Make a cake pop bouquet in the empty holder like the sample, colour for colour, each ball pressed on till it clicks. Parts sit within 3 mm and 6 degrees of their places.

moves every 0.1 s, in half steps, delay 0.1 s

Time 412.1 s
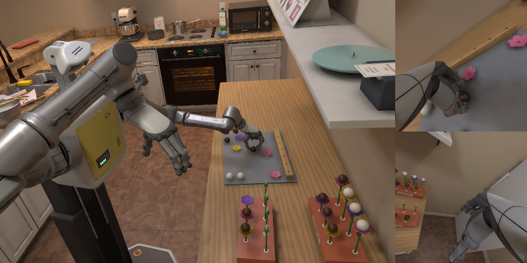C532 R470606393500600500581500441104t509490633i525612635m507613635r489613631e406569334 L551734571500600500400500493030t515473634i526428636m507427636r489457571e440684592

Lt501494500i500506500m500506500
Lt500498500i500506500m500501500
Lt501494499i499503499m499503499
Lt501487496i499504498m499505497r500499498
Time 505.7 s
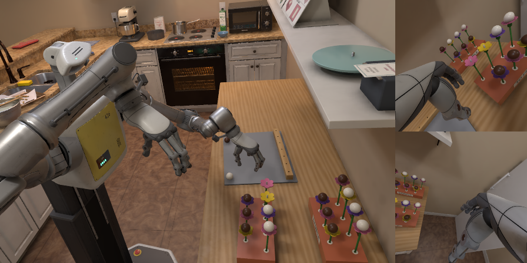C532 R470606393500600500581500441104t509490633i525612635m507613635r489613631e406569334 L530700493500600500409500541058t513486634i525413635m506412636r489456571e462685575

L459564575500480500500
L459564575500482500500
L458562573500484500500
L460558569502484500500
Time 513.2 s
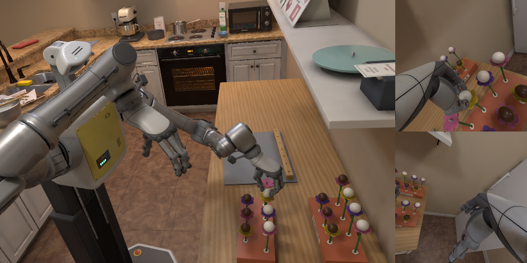C532 R470606393500600500581500441104t509490633i525612635m507613635r489613631e406568334 L544692446501600500413500549019t515470634i526434635m507435635r489454560e488678531

L497500506t499483495
L493504509t499483495
L493510511t499483496
L493514509t499483496
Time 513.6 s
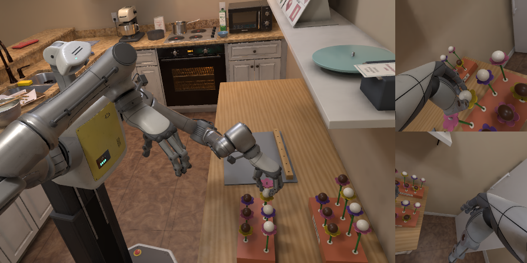C532 R470606393500600500581500441104t509490633i525612635m507613635r489613631e406568334 L544693447500600500413500549019t515470634i526434635m507435635r489454560e487679533

L495516506t499483495
L498522502t499483495i499505499
L498528502t499483495
L500536502t501483495i498507498m499508497
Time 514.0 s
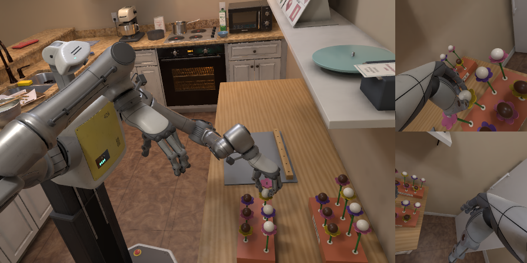C532 R469606393500600500581500441104t509490633i525612635m507613635r489613631e406568334 L543694447501600500413501549018t515470634i526434635m507436634r489454560e486680533

L500536502t501483496
L498532504t501483496
L498526504t501482495
L498514504t502482495
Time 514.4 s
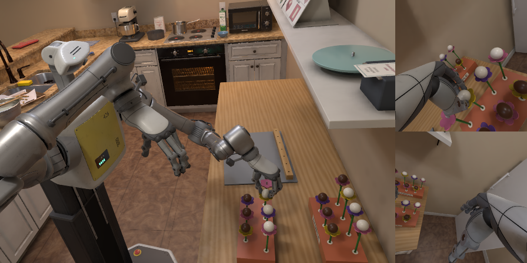C532 R469606393500600500581500441104t509490633i525612635m507613635r489613631e406569334 L543695447502600500413502549019t515471634i526435635m506436633r489454560e486680533

L500502504t502482495
L500488504t502482496
L498478504t502482496e512486501
L496470504t502482495
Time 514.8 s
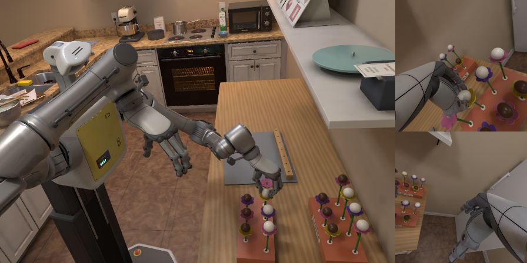C532 R470606393500600500581500441104t509490633i525612635m507613635r489613631e406569334 L544693447500600500413500549019t515470634i526434635m506436635r489454560e488679533

L494474501t502482495
L496486502t502482495
Lt502482495
Lt502482495
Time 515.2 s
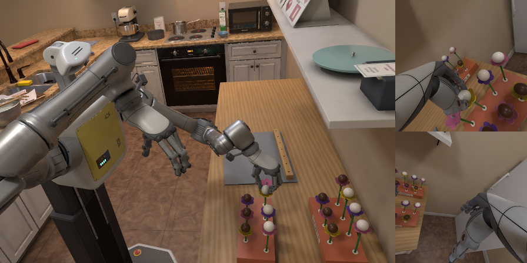C532 R469606393500600500581500441104t509490633i525612635m507613635r489613631e406569334 L543690447501600500413501549020t515470634i526434635m506436635r489454560e489678533

Lt502482495
L500502498502500502500t501486496i499506498m501507497
L501508494504500504500t501489497i499505499m501506498
L503514492506500505500t501491498i499504499m500505499
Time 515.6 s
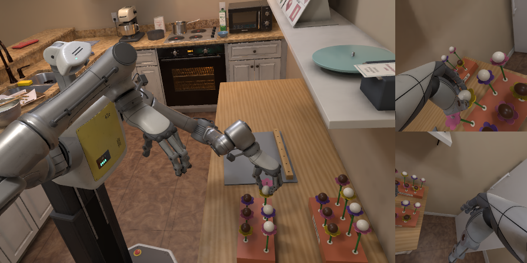C532 R470606393500600500581500441104t509490633i525612635m507613635r489613631e406569334 L543691447499600502413498549020t515471634i526434635m507436635r489454560e489677532

L503516490506500503500t501491498i499503499m500504499
L503512492504500502500t501492498
Li499502499r500500501
Lt501493498m500504498r500501502
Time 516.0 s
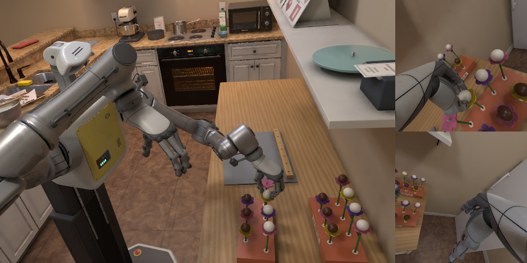C532 R470606393500600500581500441104t509490633i525612635m507613635r489613631e406569334 L544694445497600504413495549022t515472634i526433635m507435635r489454561e490677530

Lt501493499
Lm500503499r500501502
Lr500500502
Li500502500r500500502
L498500502t501497499i500501500m500502499r500500501
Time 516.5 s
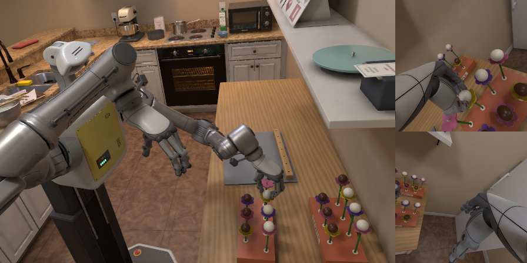C532 R470606393500600500581500441104t509490633i525612635m507613635r489613631e406569334 L544694445497600504413495549023t515472635i525432635m507435635r489455564e490677530

Lt500501500i500501500m500501500r500500499
L498500502i500500499m500500499
Li500499500m500499500
Lt500500499i500498500
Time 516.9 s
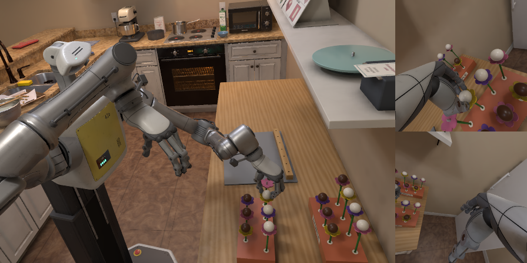C532 R470606393500600500581500441104t509490633i525612635m507613635r489613631e406569334 L544694445497600504413495549025t514475635i526432635m507434635r489455563e489677530

Lt500501500m500498500
L498490502t499505500i500495500m500494500
L498472502t499506500i500491500m500487500r500501504
L497458510i500490500m500488500r500501506
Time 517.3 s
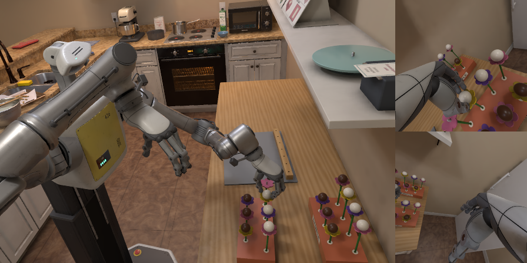C532 R470606393500600500581500441104t509490633i525612635m507613635r489613631e406569334 L544691445497600504413495549035t514478635i526426635m507427635r489455564e490676529

L496456522t500501500r500501506
L492464545t500499500r500501504
L487478575r500501503
L485492597
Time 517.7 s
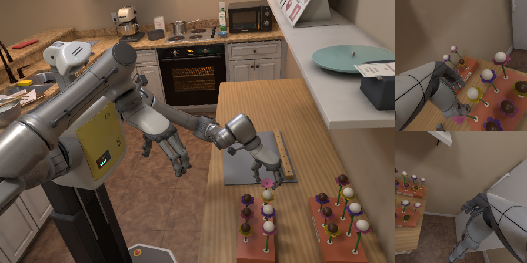C532 R470606392500600500581500441104t509490633i525612635m507613635r489613631e406569334 L543684454498600504413496549043t514479634i526420635m507420635r489457570e490675536

L482504609
L482514613
L482520611
L482526609
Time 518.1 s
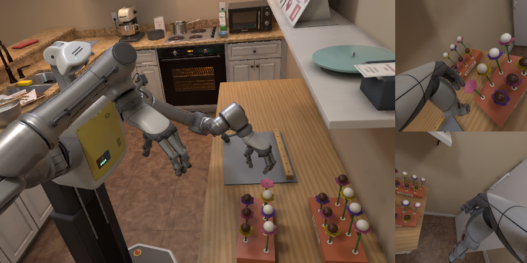C532 R470606393500600500581500441104t509490633i525612635m507613635r489613631e406569334 L539687477498600504413496549043t514479634i526420635m507420635r489457571e482678556

L482528609
L481530607
L481532607
L483532605
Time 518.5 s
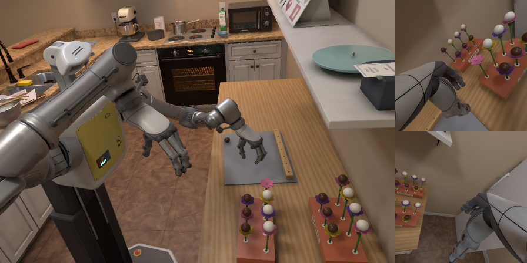C532 R470606393500600500581500441104t509490633i525612635m507613635r489613631e406569334 L535694500497600504413496549043t514479634i526420635m507420635r489457571e468680576

L483532605
L481532605500498500500
L481532605500492500500
L483530605500484500500
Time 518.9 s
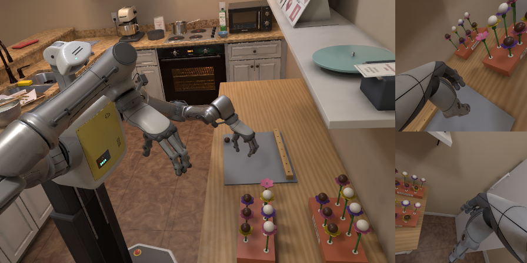C532 R470606393500600500581500441104t509490633i525612635m507613635r489613631e406569334 L531701523497600503412496547043t514479634i526420635m507420635r489457571e451678592

L483532605500478498500
L481532605500472498500
L481532603502468498500
L481532603502464498500
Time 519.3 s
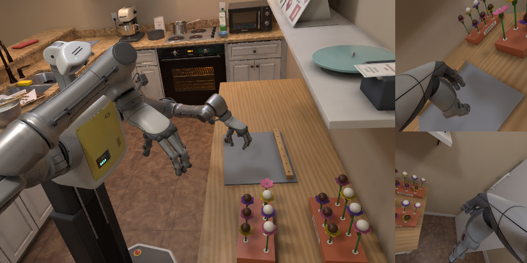C532 R470606393500600500581500441104t509490633i525612635m507613635r489613631e406569334 L527708546498600502404497529043t514479634i526420635m507420635r489457571e433678601

L481532605500462498500
L483532603500462498500
L483532603500462498500
L481532603500464498500
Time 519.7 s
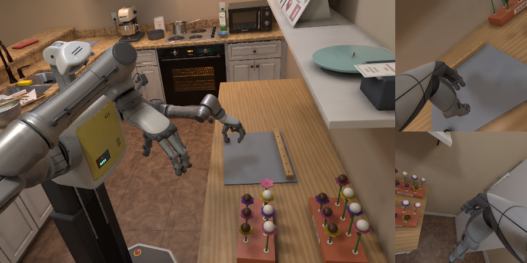C532 R470606393500600500581500441104t509490633i525612635m507613635r489613631e406569334 L523715568499600501400499502043t514479634i526420635m507420635r489457571e418680602

L481532605500466498500
L481532601500468498500
L483530597500470498500
L485526581500476498500
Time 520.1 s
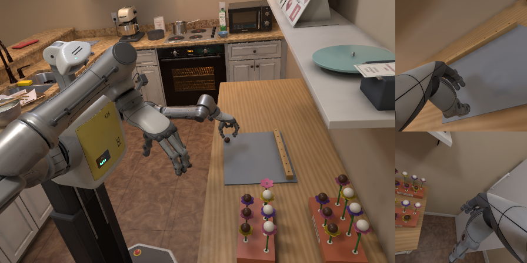C532 R470606393500600500581500441104t509490633i525612635m507613635r489613631e406569334 L519722591500600500402500478043t514479634i526420635m507419635r489457571e408682602

L489518559502484500500
L493510536502490500500
L497504512
L498500500
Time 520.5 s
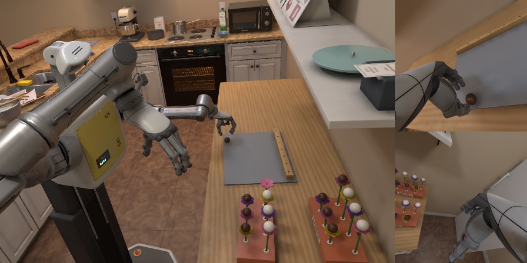C532 R470606393500600500581500441104t509490633i525612635m507613635r489613631e406569334 L518725600500600500405500470043t514479634i526420635m507419635r489457571e406682601

hold
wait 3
L498496498
L498496496
hold
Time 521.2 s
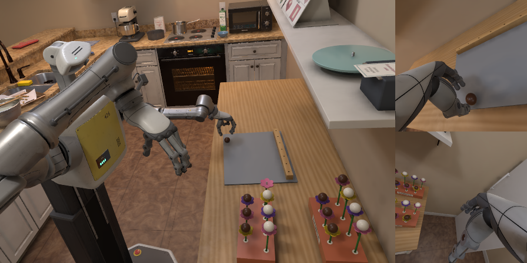C532 R470606393500600500581500441104t509490633i525612635m507613635r489613631e406569334 L518725599500600500405500470043t514479634i526420635m507419635r489457571e406683601

hold
hold
L498510500
L498522500
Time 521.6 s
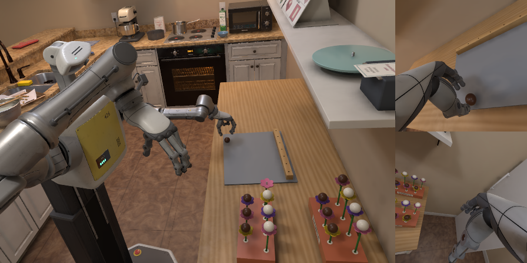C532 R470606393500600500581500441104t509490633i525612635m507613635r489613631e406569334 L518726599500600500405500470043t514479634i526420635m507419635r489457571e406683601

L498528500
L500528498
L498528498
L498522498
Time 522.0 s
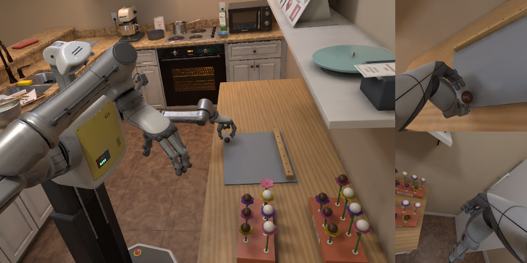C532 R470606393500600500581500441104t509490633i525612635m507613635r489613631e406569334 L518732599500600500405500470043t514479634i526420635m507419635r489457571e406685599

L498510500
L498502500
hold
hold
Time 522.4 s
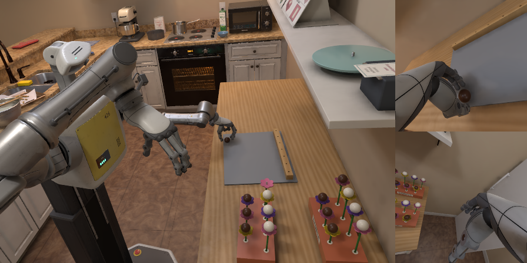C532 R470606393500600500581500441104t509490633i525612635m507613635r489613631e406569334 L518734599500600500405500470043t514479634i526420635m507419635r489457571e406686598

Lt500497500i500502500m500502500
Lt501494500i500505500m500505500
hold
Lt501495500i500505500m500505500
Lt501495500i500505500m500505500
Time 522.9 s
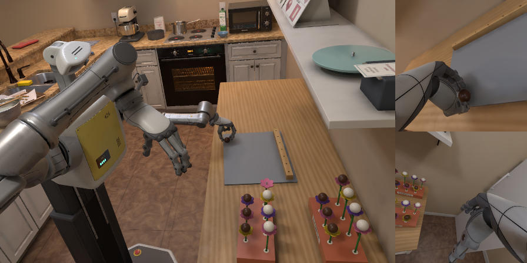C532 R470606393500600500581500441104t509490633i525612635m507613635r489613631e406569334 L518734599500600500405500470032t515473634i526425635m507425635r489457571e406686598

Li500505500m500505500
Lt501495500i500505500m500505500
Lt500500499i500501500m500505500
Lt500498500i500501500m500501500
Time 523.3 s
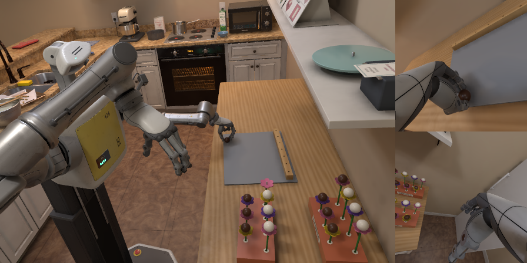C532 R470606393500600500581500441104t509490633i525612635m507613635r489613631e406569334 L518734599500600500405500470025t515471635i526429636m507430636r489457571e406686598

Lt501492498i499504499m500502499r500500499
Lt502484496i499507498m500504497r500500497
Lt501486496i499506498
Lt501487497i499507498m499506498r500500497
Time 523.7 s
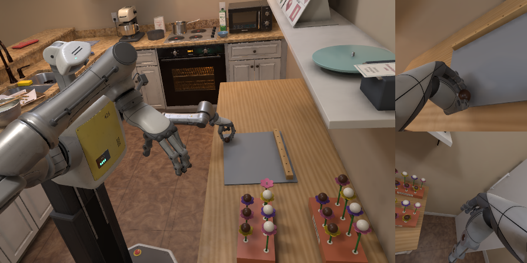C532 R470606393500600500581500441104t509490633i525612635m507613635r489613631e406569334 L518734599500600500405500470022t515469634i526430635m507430635r489457569e406686598

Lt501488497r500500497
Lt501488497i499507498r500500497
Lt501488497i499507498m500506498r500499497
Lt500488497r500499497
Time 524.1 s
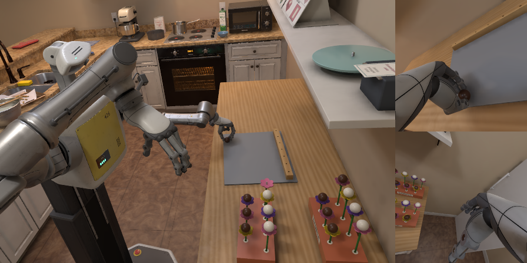C532 R470606393500600500581500441104t509490633i525612635m507613635r489613631e406569334 L518734599500600500405500470021t516468634i526431635m506431635r489457565e406686598

L498494498t500487497m500506498r500499497
L498482498500504500500t500487496i499507498r500499497
L498470496500508500500t500486496i499508498m500507497
L502462480500514500500t500486496r500499498
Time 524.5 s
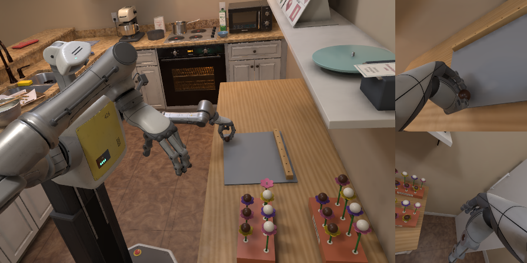C532 R470606393500600500581500441104t509490633i525612635m507613635r489613631e406569334 L519731599500600500404500473020t516467634i526431635m506431635r489455562e406684599

L506460458500522500500t500486496r500499499
L510458437500528500500t500486496r500498499
L513460421500532500500t500485496i498508498m500508498
L516462411500536500500t500484496e537474517
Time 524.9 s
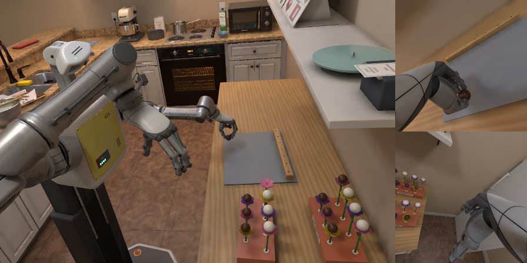C532 R470606393500600500581500441104t509490633i525612635m507613635r489613631e406569334 L521723587500600501400500492020t516467634i526431635m507431635r489453560e410680603

L516464405498538500500t500484495e545474516
L517466403498538500500t500484495m500507497
L519466401498536500500t500484495
L519464399498534500500t500485495
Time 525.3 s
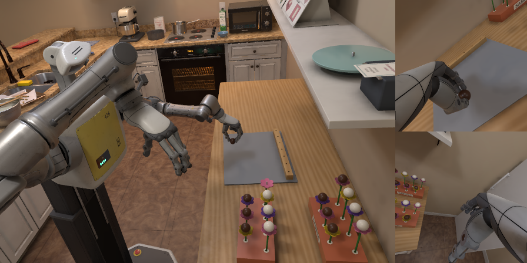C532 R470606393500600500581500441104t509490633i525612635m507613635r489613631e406569334 L525717569500600501401500516020t516467634i525431635m507431635r489453560e417676605

L519466399498532500500t499485496
L519466399498528500500t499485496
L519464399498522500500t499485496
L517464399498514500500t499485495
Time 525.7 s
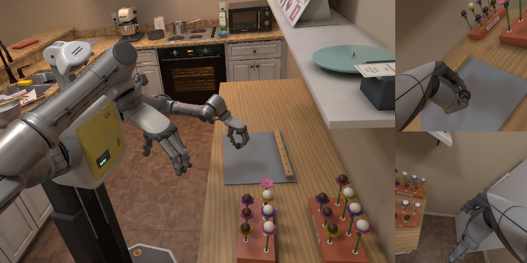C532 R470606393500600500581500441104t509490633i525612635m507613635r489613631e406569334 L530709545500600500408500539020t516467634i525431635m507432635r489453560e435674603

L517466399t499485495
L517466399t499485495i499508498
L519464399t499485496
L519464401t499485496
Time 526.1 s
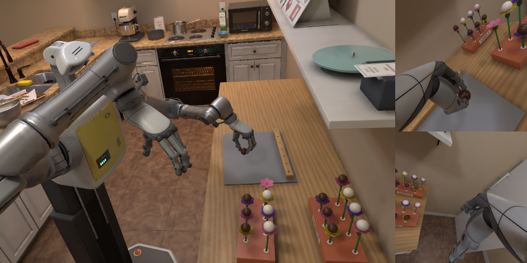C532 R470606393500600500581500441104t509490633i525612635m507613635r489613631e406569334 L535702523500600500409500541020t516467634i526431635m507432635r489453560e451678592

L517466401t499485496
L517466401t499484495
L517466401t499484495
L517466401t499485495
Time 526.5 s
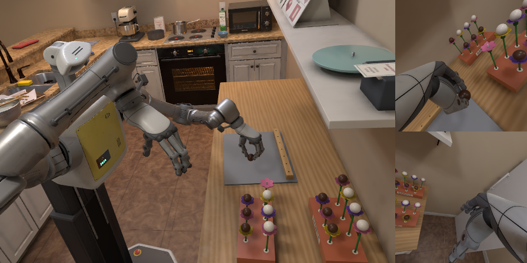C532 R470606393500600500581500441104t509490633i525612635m507613635r489613631e406569334 L539696502500600500409500541020t516467634i526431635m507432635r489453560e467680577

L517466401t498485496
L517466401t498485496
L517468401t498485496
L516468405t498484495
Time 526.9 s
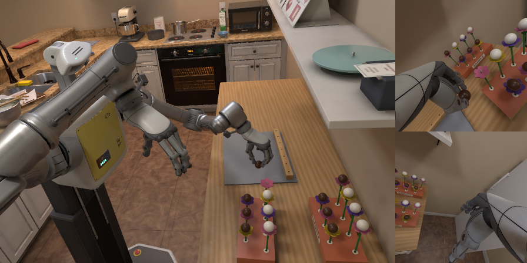C532 R470606393500600500580500441104t509490633i525612635m507613635r489613631e406569334 L544689480500600500409500541020t516468634i526432635m507432635r489453560e481678559

L515470415t498484495
L510476435t498485495
L506482456t498485495
L502490480t498485495
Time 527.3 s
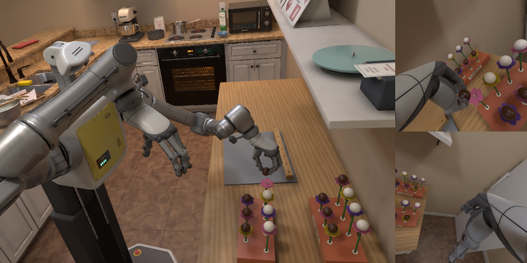C532 R470606393500600500581500441104t509490633i525612635m507613635r489613631e406569334 L547684466500600500409499541020t516467634i526432635m507432635r489453560e487676547

Lt498485496
Lt498485496
L498498502t498485496
Lt498485495
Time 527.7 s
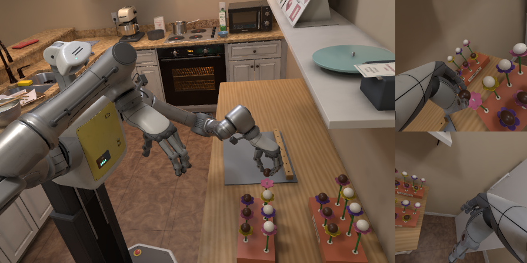C532 R470606393500600500581500441104t509490633i525612635m507613635r489613631e406569334 L547684464500600500409500541020t516468634i526432635m507432635r489453560e488675544

Lt498485495
L498498504t498485495
Lt497485496
L500500504t497485496
Lt497485496
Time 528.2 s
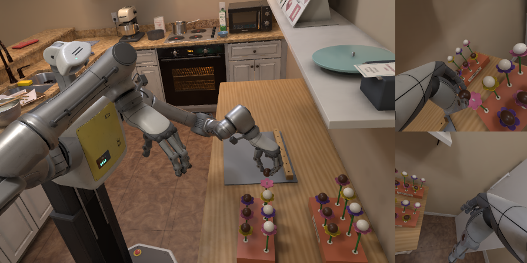C532 R470606393500600500581500441104t509490633i525612635m507613635r489613631e406569334 L547684464500600500409500541020t516467634i526432635m507432635r489453560e488675544

L498498502t497485495i499507498
Lt497485495
L496504498t497485495
L494516495t497485496
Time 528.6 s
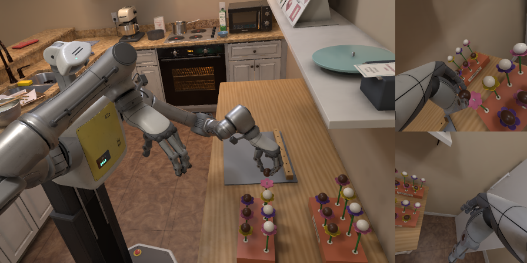C532 R470606393500600500581500441104t509490633i525612635m507613635r489613631e406569334 L547684465500600500409500541020t516468634i526432635m507432635r489453560e488676544

L495524494t497485496
L496526496t497485496
L496522500t497485495
L496518502t497485495
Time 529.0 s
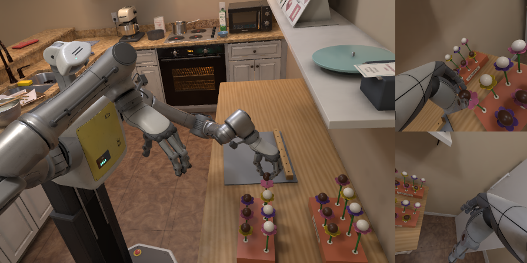C532 R470606393500600500581500441104t509490633i525612635m507613635r489613631e406569334 L547689463500600500409500541020t516468634i526432635m507432635r489453560e486678544

L498512502t497485495
Lt497485496
Lt496485496
Lt496485496
